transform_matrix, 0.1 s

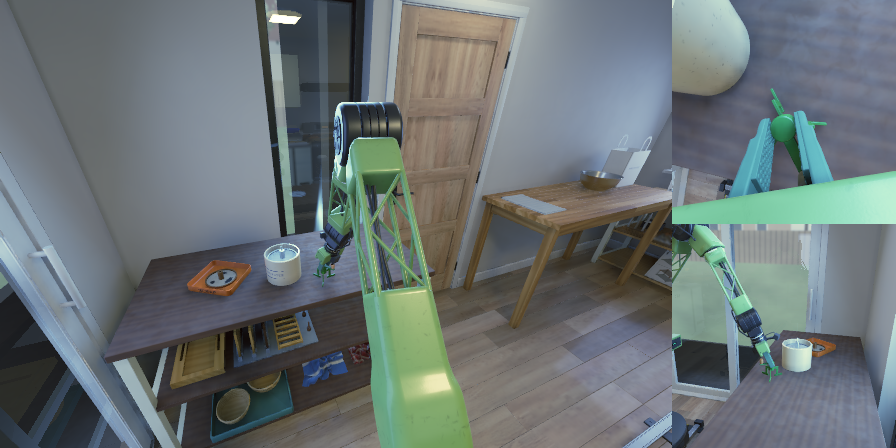R 894 -99 923, 39 17 -90, 40 -91 0, 25. Camera 26 163 1578, 84 -31 -44, -35 -94 0
matrix: 0.828 0.403 0.390 0.894 0.365 -0.915 0.171 -0.099 0.426 0.000 -0.905 0.923; gripper: 0.025

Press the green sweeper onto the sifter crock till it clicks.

matrix: 0.828 0.403 0.391 0.894 0.365 -0.915 0.171 -0.099 0.426 0.001 -0.905 0.944; gripper: 0.000
